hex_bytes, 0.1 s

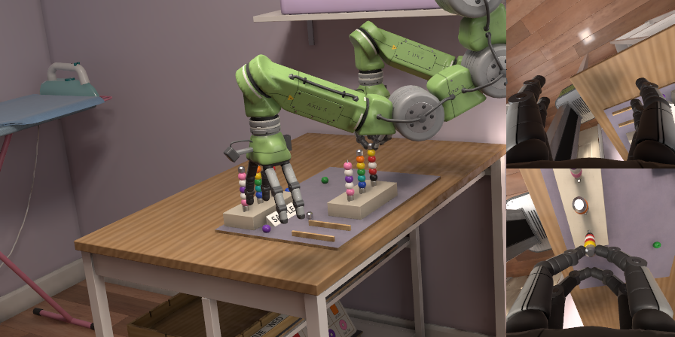R 246 529 2024, 0 100 1, -71 -1 71, 10, tips 18 -13 146, 18 13 146, -18 6 143, -18 -5 143. L -14 519 1580, 1 100 0, -43 0 90, 126, tips 18 74 147, 18 -74 147, -18 -74 147, -18 74 147. Base. Camera 676, -3 27 96, 99 11 0

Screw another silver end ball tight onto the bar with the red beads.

800800800800800800FFF8017A18327FA88A84380084682C8007AB830800800800800800800000800800800800800800800800800800800800800800800
